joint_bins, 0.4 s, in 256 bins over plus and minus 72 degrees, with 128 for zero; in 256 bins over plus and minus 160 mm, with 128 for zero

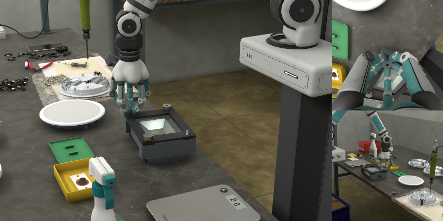R joints 23 31 117 0 32 -163, 487 -176 93, 0 0 -100, -78 63 0, 21, tips 0 -19 146, 17 -6 146, 10 15 146, -11 16 146, -18 -6 146. Torso joints 677. Camera 1080 1187 716, -42 -82 -39, -89 46 0

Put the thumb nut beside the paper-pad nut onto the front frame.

128 129 128 128 127 128 11 128 130 126 126 129 126 127 126 126 129 126 126 130 129 126 128
